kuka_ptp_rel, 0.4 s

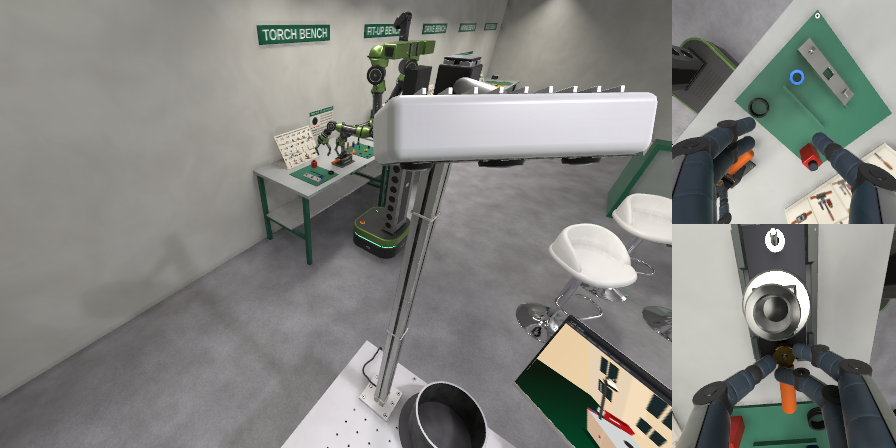R joints -51 16 60 -37 -55 -113, 439 148 877, -1 1 -100, -100 -1 1, 7, tips 0 -17 144, 12 18 146, -12 -4 140. L joints 26 -12 109 -11 -59 -163, 410 403 975, 0 0 -100, 76 65 0, 62, tips 0 40 146, 12 -39 147, -12 -39 147. Torso joints 824. Base. Camera -1056 2017 1866, 51 -62 -59, -77 -64 1

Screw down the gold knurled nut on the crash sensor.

R: PTP_REL {A1 -0.81, A2 8.06, A3 -12.87, A4 1.04, A5 -16.37, A6 27.46}
R: GRIP(0.0)
R: SET_thumb({thumb_x 0.0, thumb_y 2.7, thumb_z -0.7})
R: SET_index({index_x 0.0, index_y -2.3, index_z -0.4})
R: SET_middle({middle_x 0.0, middle_y -5.9, middle_z -3.1})
L: PTP_REL {A1 -0.01, A2 -0.40, A3 0.53, A4 -0.01, A5 0.00, A6 0.02}
L: GRIP(61.9)
SET_base({forward 0.3, left 0.3, turn_left 0.01})
